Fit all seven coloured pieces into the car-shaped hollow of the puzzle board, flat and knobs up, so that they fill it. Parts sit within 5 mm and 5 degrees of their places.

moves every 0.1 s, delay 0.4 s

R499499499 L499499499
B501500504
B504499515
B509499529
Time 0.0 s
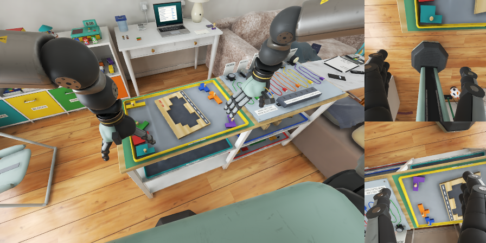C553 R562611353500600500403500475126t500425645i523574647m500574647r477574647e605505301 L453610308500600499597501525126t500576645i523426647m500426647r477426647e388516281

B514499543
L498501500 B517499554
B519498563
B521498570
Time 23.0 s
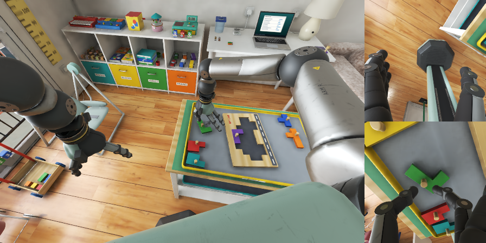C553 R525658373505600497586494450025t500478645i523603629m500521646r477602629e574554334 L435611296500600499597500525126t500576645i523426647m500426647r477426647e374515264

R500507499t500505500m500496500
Rt500504500m500496500
Rm500496500
R501499499t500504498i500499501m500495498
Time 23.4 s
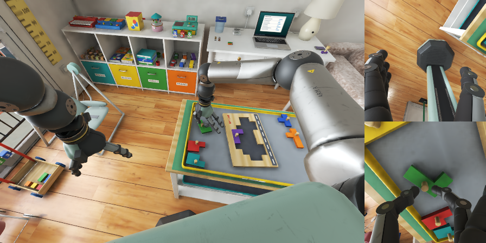C553 R525664373505600497586494450018t500482645i523603629m500518646r477602629e572557334 L435611296500600499597500525126t500576645i523426647m500426647r477426647e374515264

Rt500513494i500495504m500481491r500497503
Rt500521489i500494505m500470483r500494505
R500498499t500522489i500494505m500469483
R500492499t500522489i500494505m500469482r500494505
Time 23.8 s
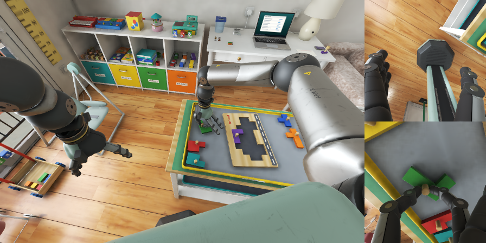C553 R525665373505600497586494450011t500485645i523603629m500514646r477602629e572558334 L435611296500600499597500525126t500576645i523426647m500426647r477426647e374515264

R501485499i500494505m500468481r500494505
R503477498i500493505r500494505
R506474496500501500500i500493504m500469482r500494504
R515478493500502500500t500521489i500494504r500496503
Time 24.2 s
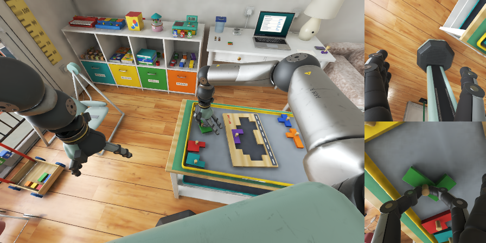C553 R525664373505600497586494450006t500488644i523596634m500512645r477597634e573557334 L435611296500600499597500525126t500576645i523426647m500426647r477426647e374515264

R526486489500503500500i500493504r500497502
R538493485500504500500i500493504m500470483r500496502
R546497482500505500500t500520490i500495503r500498501e540495483
R550499480500506500500i500496502r500498501e543496480
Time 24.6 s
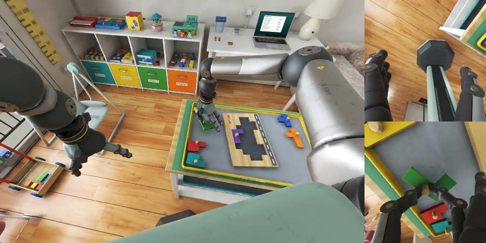C553 R527656372505600497586494449006t500488644i523589640m500512645r477590639e576553333 L435611296500600499597500525126t500576645i523426647m500426647r477426647e374515264

R551499480500506500500r500496502e541498476
R551499480500506500500
R550500479500506500500
R550499480500506500500i500498500r500497502
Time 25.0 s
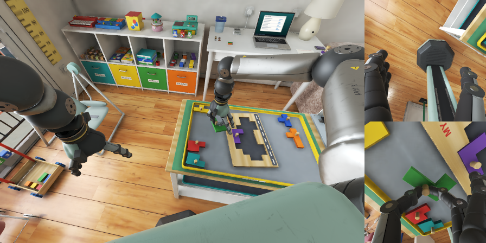C553 R544653366505600497582495443006t500488644i523583643m500512645r477587641e591550328 L435610296500600499597500525126t500576645i523426647m500426647r477426647e374515263

R551499480499506500500
R549499480499505499500
R544500482500505499500i500499501
R535501485500504500500r500501499 L499500499
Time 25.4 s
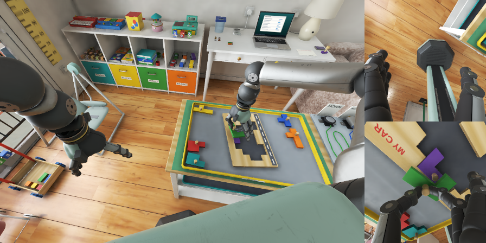C553 R566653357504600497577495436006t500488644i523580644m500512645r477583643e610550316 L435611296500600499597500525126t500576645i523426647m500426647r477426647e373515264

R524503489500503500500
R514508494
R506512497r500499500
R501511499
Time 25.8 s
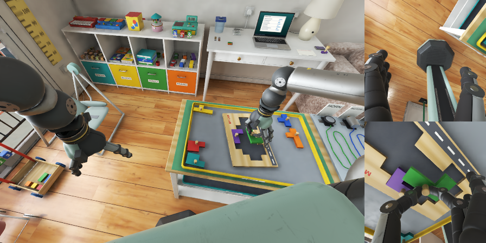C552 R586654350504600496571495430006t500488644i523579645m500512645r477581644e623551301 L435611296500600499597501525126t500576645i523426647m500426647r477426647e373515264

R499508499r500497501
R499504499r500497501
hold
hold
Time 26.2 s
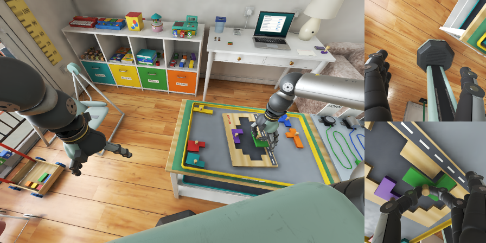C553 R592658348504600496570494429006t500488644i523578645m500512645r477581644e626553297 L435611296500600499597501525126t500576645i523426647m500426647r477426647e373515264

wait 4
R498498499
hold
hold
hold
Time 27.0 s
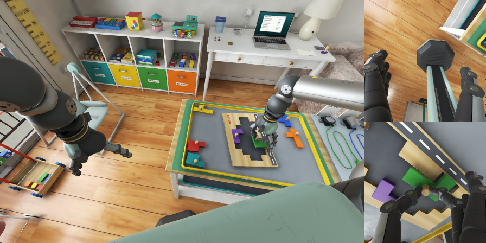C553 R591660348504600496570494429006t500488644i523578645m500512645r477578645e626553297 L435611296500600499597501525126t500576645i523426647m500426647r477426647e373515264

R498500498501501500500
R497501498
R498501498
R499502499
R499504499
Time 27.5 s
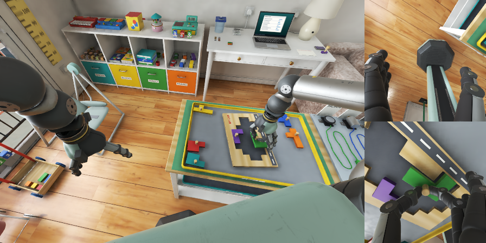C553 R591660348504600496570494429006t500488644i523578645m500512645r477578645e626553297 L435611296500600499597501525126t500576645i523426647m500426647r477426647e373515264

R499504499
R499504499
R500504499
R501503499
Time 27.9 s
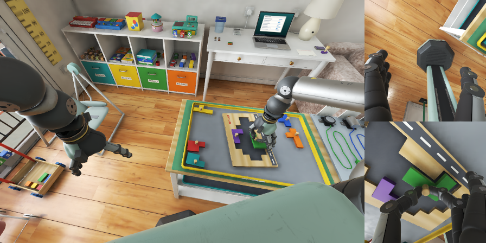C552 R590661348504600497570495428006t500488644i523578645m500512645r477578645e626554297 L435611296500600499597501525126t500576645i523426647m500426647r477426647e373515264

R501501500
R500500500
R500500499
R500500499
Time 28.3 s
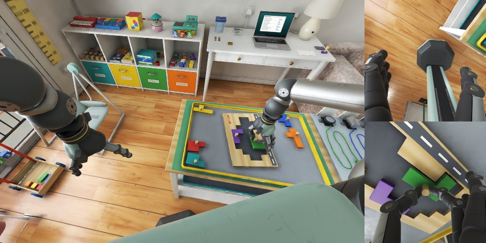C553 R590663348504600496570495428006t500488644i523578645m500512645r477578645e625554298 L435611296500600499597501525126t500576645i523426647m500426647r477426647e373515264

hold
R499499499
hold
Rt500515493m500477488
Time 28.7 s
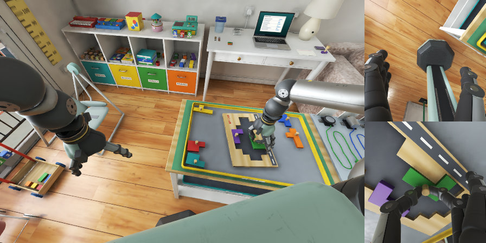C553 R591664348504600496570495428006t500488644i523578645m500512645r477578645e625555298 L435611296500600499597501525126t500576645i523426647m500426647r477426647e373515264

R499499499t500505498m500492497
R499500499t500499500m500500501
Rm500501500
R500499499t500499500
Rt500499500m500500499
Rt500497500m500502499
Rt500492500i500508496m500506500r500508496
R500498499t500490501i500514492m500507501r500516491
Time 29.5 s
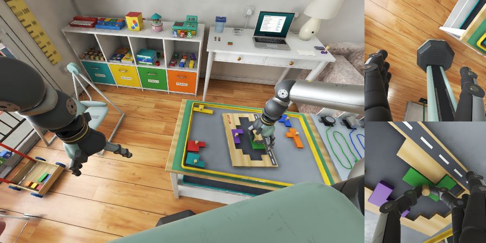C552 R591664348504600497570495428011t500486644i523578645m500515646r477578645e625555298 L435611296500600499597501525126t500576645i523426647m500426647r477426647e373515264

R500497499t500489501i500514492m500505501r500517490
R499496499t500493501i500513491r500516490
R499491499t500498500i500513491r500510492
R499485499t500501500i500510492r500507494
R496480501i500507494e501492499
R492479504r500503498e497491505
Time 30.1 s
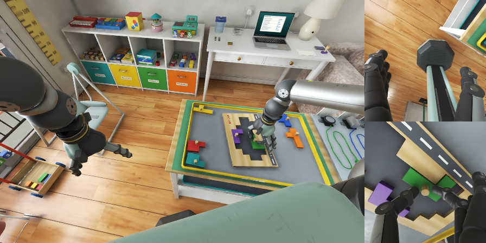C553 R591664348504600497570495428026t500477645i523590639m500521646r477593637e625554298 L435611296500600499597501525126t500576645i523426647m500426647r477426647e373515264

R484483512501498500500
R475491519501497499500
R465496528501496499500
R457498535502495499500
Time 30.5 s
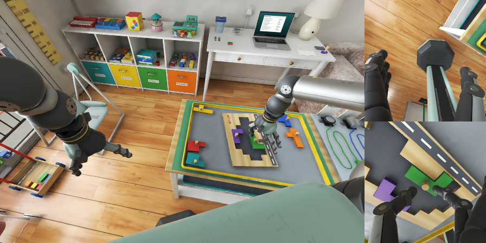C552 R590658348504600497570495428027t500476645i523601631m500521646r477601630e626553297 L435611296500600499597501525126t500576645i523426647m500426647r477426647e373515264

R452499539502494498500
R450499540502494498500
R450498540502494499500
R451499539502494498500
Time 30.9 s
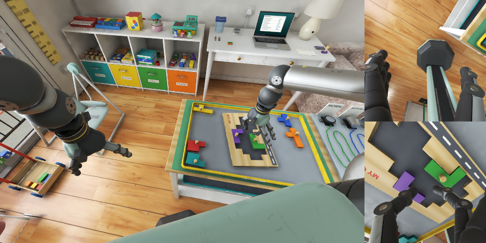C552 R578653359504600499573496432026t500477645i523602629m500521646r477603629e615550310 L435610296500600499597501525126t500576645i523426647m500426647r477426647e373515264

R452499539503494498500
R450499540503494498500
R453499539503494498500
R455499537502494499500
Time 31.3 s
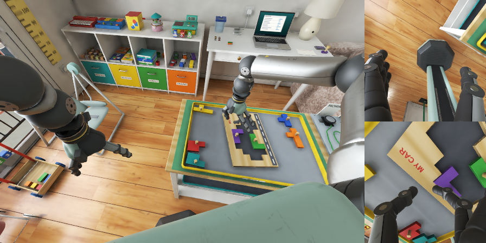C553 R558654376507600501579495438026t500477645i523602629m500521646r477603629e593550326 L435610296500600499597501525126t500576645i523426647m500426647r477426647e374515264

R462500530502496499500
R472501523502497499500
R483503515502498499500
R492505507
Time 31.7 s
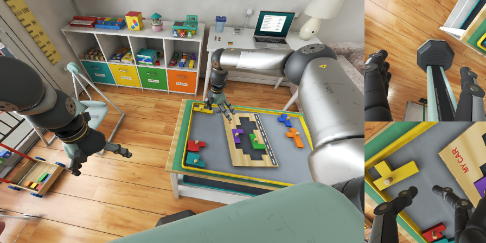C553 R539654392510599505583495445026t500477645i523602629m500521646r477603629e573552334 L435610296500600499597501525126t500576645i523426647m500426647r477426647e374515263

R498506502501499500500
R500506499
R501503498
hold
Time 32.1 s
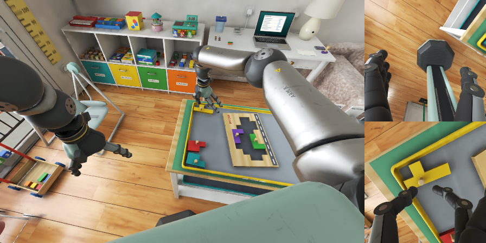C553 R526655403511599507586494449026t500477645i523602629m500521646r477603629e551556336 L435611296500600499597500525126t500576645i523426647m500426647r477426647e374515263

hold
hold
hold
hold
